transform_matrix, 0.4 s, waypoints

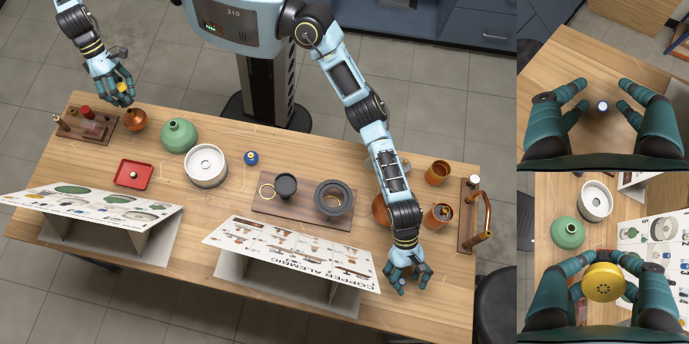R 408 -181 261, 29 49 -82, 87 22 44, 17, tips 19 -16 130, 19 17 130, -19 17 130, -19 -16 131. L 518 716 60, 51 42 -75, 64 -77 0, 42, tips 19 29 131, 19 -29 131, -19 -29 131, -19 29 131. Base. Camera 801 476 1214, -33 -21 -92, -43 90 -5
right matrix: -0.401 0.868 0.292 0.408 0.841 0.222 0.493 -0.181 0.363 0.443 -0.819 0.261; gripper: 0.017; thumb: 0.019 -0.016 0.130; index: 0.019 0.017 0.130; middle: -0.019 0.017 0.130; ring: -0.019 -0.016 0.131
left matrix: 0.575 0.636 0.514 0.518 0.474 -0.772 0.423 0.716 0.666 0.000 -0.746 0.060; gripper: 0.042; thumb: 0.019 0.029 0.131; index: 0.019 -0.029 0.131; middle: -0.019 -0.029 0.131; ring: -0.019 0.029 0.131
base: 0.000 0.000 0.000

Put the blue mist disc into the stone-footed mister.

right matrix: -0.401 0.868 0.292 0.408 0.841 0.222 0.494 -0.181 0.364 0.444 -0.819 0.261; gripper: 0.002; thumb: 0.018 -0.006 0.126; index: 0.022 0.001 0.124; middle: -0.016 -0.001 0.123; ring: -0.016 0.002 0.123
left matrix: 0.575 0.636 0.514 0.519 0.475 -0.771 0.423 0.716 0.666 0.001 -0.746 0.032; index: 0.019 -0.030 0.131
